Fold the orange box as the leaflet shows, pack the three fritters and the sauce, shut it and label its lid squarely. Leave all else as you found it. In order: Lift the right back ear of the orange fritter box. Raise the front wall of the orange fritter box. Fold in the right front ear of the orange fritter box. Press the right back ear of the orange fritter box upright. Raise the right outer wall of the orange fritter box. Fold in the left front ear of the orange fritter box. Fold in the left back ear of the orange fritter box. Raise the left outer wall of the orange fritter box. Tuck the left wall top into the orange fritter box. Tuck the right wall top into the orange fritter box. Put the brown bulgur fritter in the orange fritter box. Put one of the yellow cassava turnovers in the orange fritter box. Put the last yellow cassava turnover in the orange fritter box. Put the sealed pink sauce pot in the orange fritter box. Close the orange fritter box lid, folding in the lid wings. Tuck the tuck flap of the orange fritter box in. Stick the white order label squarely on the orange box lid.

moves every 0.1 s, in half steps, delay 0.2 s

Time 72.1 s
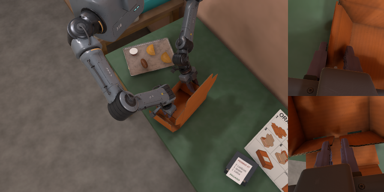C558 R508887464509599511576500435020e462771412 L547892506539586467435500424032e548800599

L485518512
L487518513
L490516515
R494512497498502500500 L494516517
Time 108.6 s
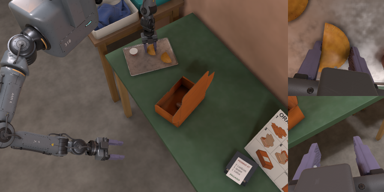C558 R452857401586550510512500401060e349762381 L485901588503598483401500484049e492760623

L500460502
L500440502
L502420502
L502404500
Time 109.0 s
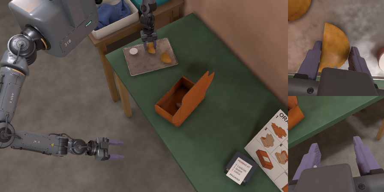C558 R452857401586550510512500401060e349762381 L484892588503598483401500484049e491752626

L500422500
L500464498
hold
hold
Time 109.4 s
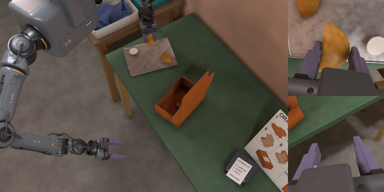C558 R452857401586550510512500401060e349762381 L485877588503599483401500484049e488738629

hold
L500500502
hold
L500500502
L502500502
hold
